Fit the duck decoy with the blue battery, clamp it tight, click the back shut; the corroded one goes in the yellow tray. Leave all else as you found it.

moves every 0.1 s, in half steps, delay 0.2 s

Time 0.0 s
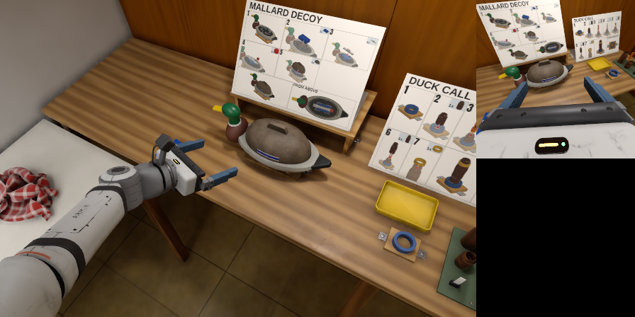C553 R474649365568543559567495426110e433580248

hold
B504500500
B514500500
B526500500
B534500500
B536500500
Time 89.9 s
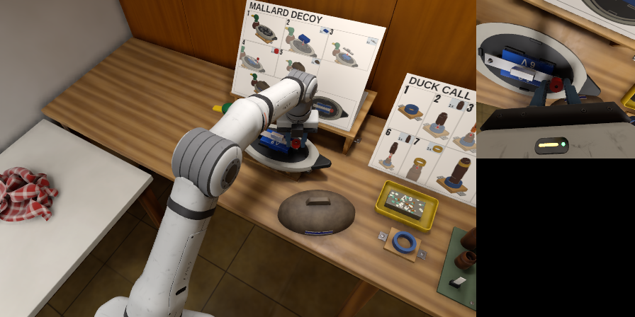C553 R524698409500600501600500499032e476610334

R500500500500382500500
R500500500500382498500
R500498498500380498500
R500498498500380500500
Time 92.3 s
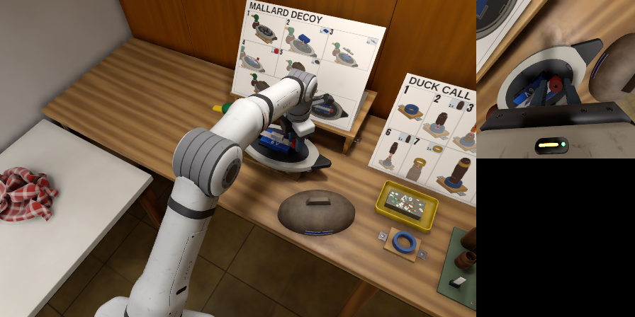C553 R524698409500600500545499411032e476611334

R500498498500482500500
hold
hold
hold
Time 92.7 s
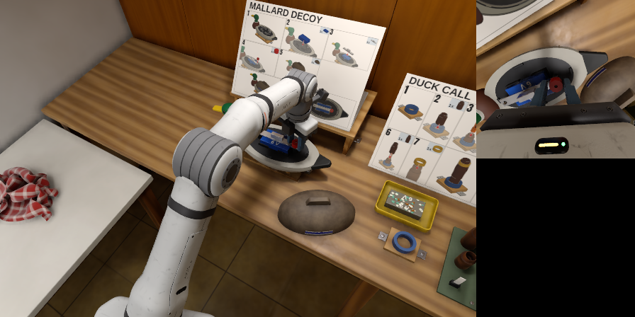C553 R524698409500600500564499423027e476611334

hold
R500500500500508500490
R500500500500548500500
R500500500500592500500
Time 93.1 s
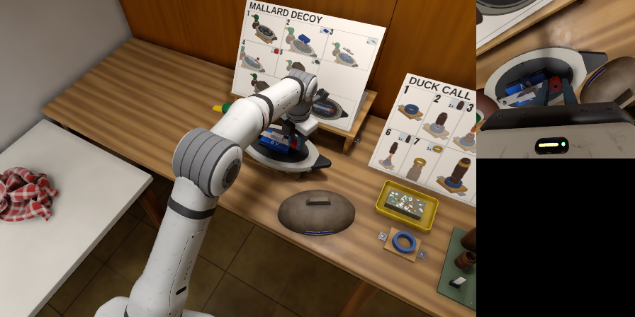C553 R524698409500600500563499422025e476611334

R500500500500614500500
R500500500500616500500
R500500500500616500500
R500500498500616500500
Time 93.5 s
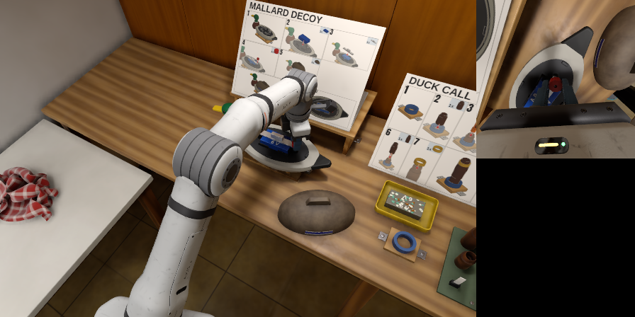C553 R524698409500600499501499400025e476611334

R500500498500616500500
R500500498500618500500
R500500498500618500500
R497500496500616500500
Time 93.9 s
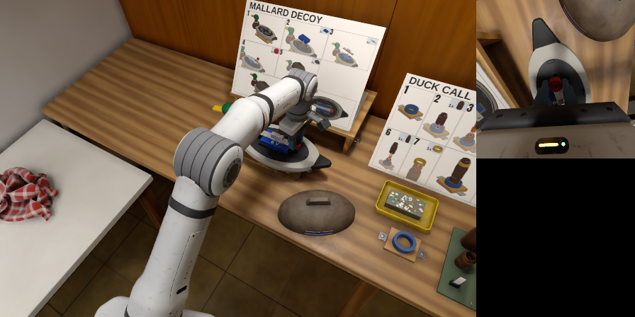C553 R524698409500600499425499434025e476611334

R497500496500616500500
R497500496500616500500
R497500496500616500500
R496500497500618500500
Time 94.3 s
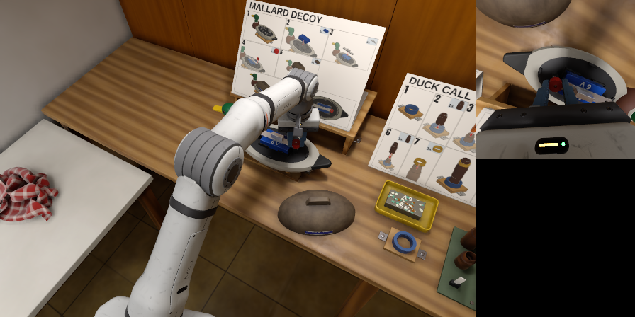C553 R524698409500600499401500515025e476611334

R496500497500618500500
R496500497500616500500
R496500499500616502500
R494500499500616502500
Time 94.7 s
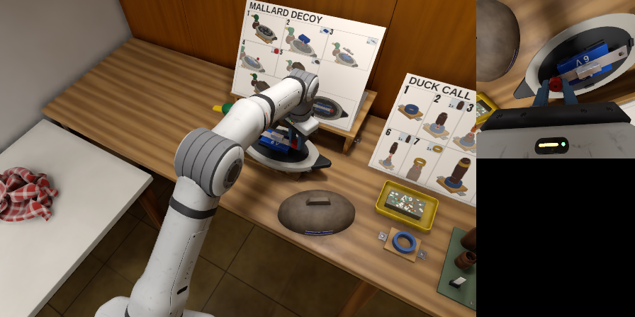C553 R525698409500600500448500586025e476611334

R494500499500616502500
R494500499502616502500
R494500501502616500500
R494500501502618500500
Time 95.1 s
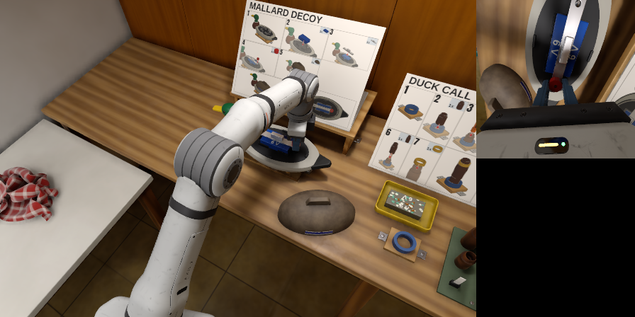C553 R525698409500600500532500595025e476611334

R496500501502618502500
R496500501502616500500
R496500503502616500500
R496500503502608500500
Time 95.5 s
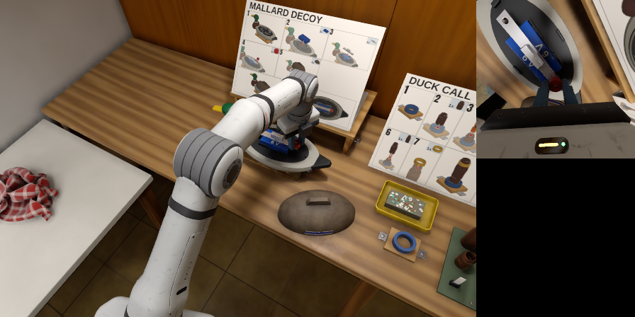C553 R524698409500600500593500537025e476611334

R496500503502568500500
R498500502502526500500
hold
hold
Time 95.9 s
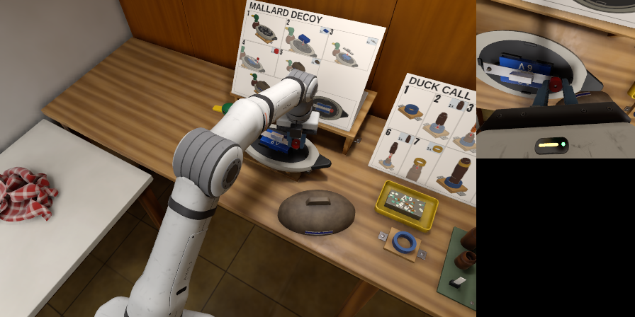C553 R524698409500600500597500475025e476611334

R498500502502498500510
R498500502502498500507
hold
hold
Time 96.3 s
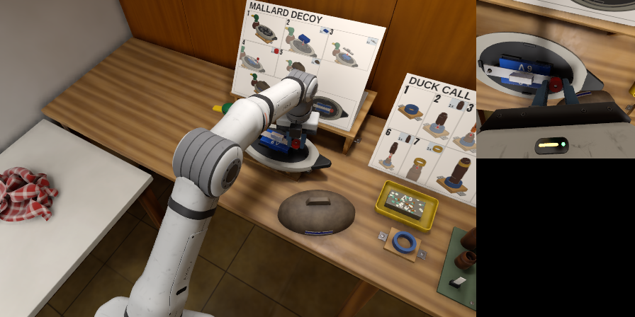C553 R524698409500600500597500474032e476611334

R500500498500492500500
R500500500500450500500
R500500500500406500500
R500500500500386500500
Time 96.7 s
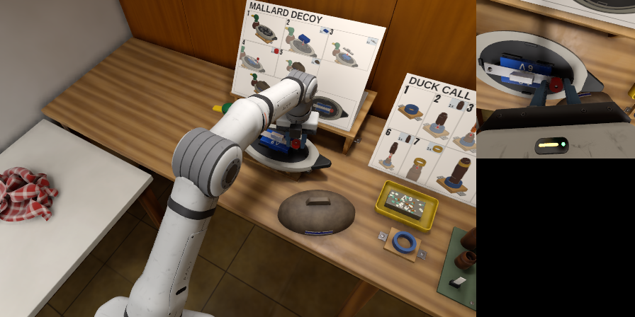C553 R524698409500600500598500481032e476610334

R500500500500382500500
R500498500500382500500
R500498498500382498500
R500500498500382498500
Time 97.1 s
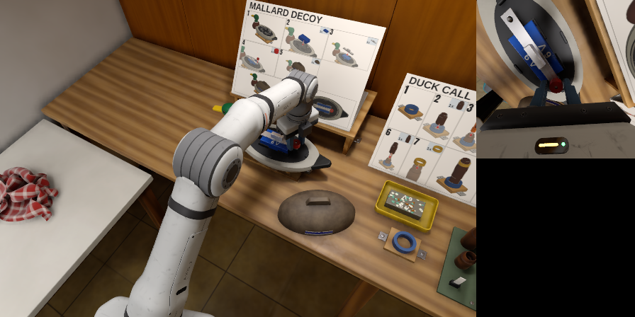C553 R524698409500600501579500561032e476611334

R498500500500382500500
R500500500500382500500
R500500500500380500500
R500498498500380500500
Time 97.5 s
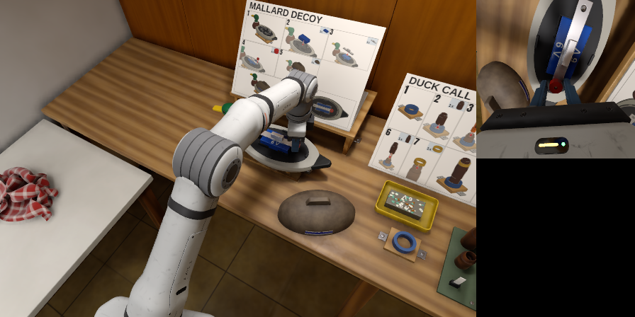C553 R524698409500600501504500600032e476611334

R500500500500382500500
R500500500500382498500
R500500500500382498500
R500498500500382500500
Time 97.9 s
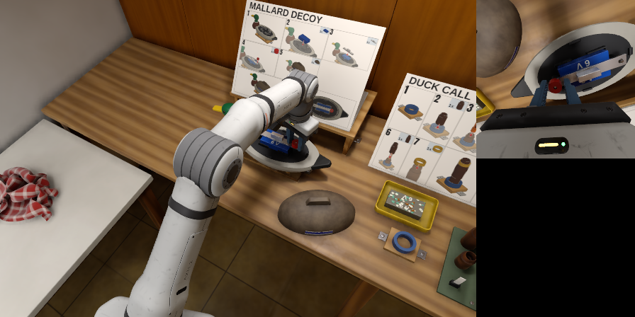C553 R524698409499600500425499566032e476611334

R500498500500382500500
R500500500500382498500
R500500500500382498500
R500500500500382500500
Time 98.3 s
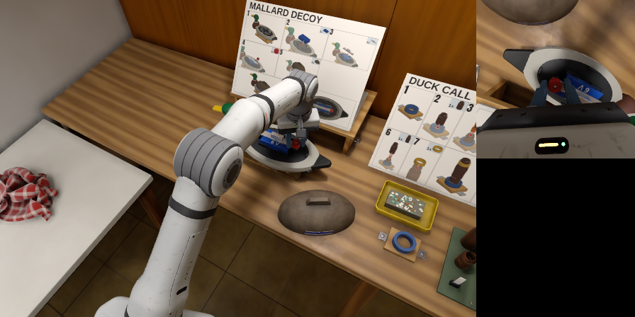C553 R524698409500600500401500484032e476611334

R500500498500382500500
R500498498500382500500
R500498500500380498500
R500500500500380498500
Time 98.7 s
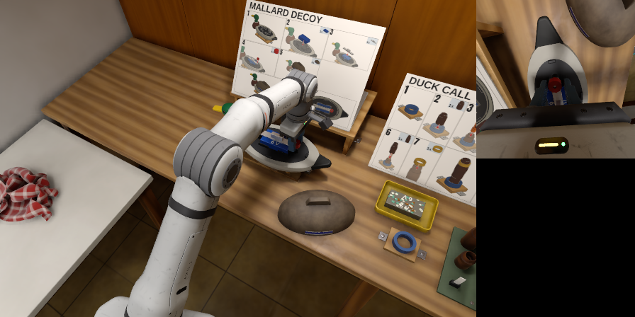C553 R524698409500600500450500414032e476611334

R500500500500386500500
R500500500500404500500
R502500500500426500500
R500500500500448500500
